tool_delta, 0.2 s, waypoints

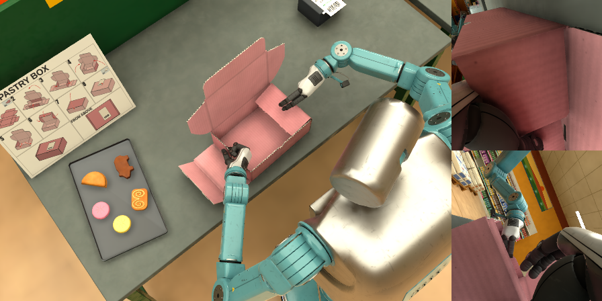R 109 1436 800, -68 71 -17, -42 -56 -71, 51, tips 15 14 125, 21 79 126, 4 80 125. L -90 1479 659, -58 50 64, -74 0 -67, 0, tips 15 -38 124, 17 -49 125, 6 -45 63. Base. Camera 1527, -6 91 40, 100 6 0

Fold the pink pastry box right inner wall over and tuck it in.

R500499507520500501499t500501500i500501500m500500500 L500500501500499500500t503471486i506531481m500500500 B500500500
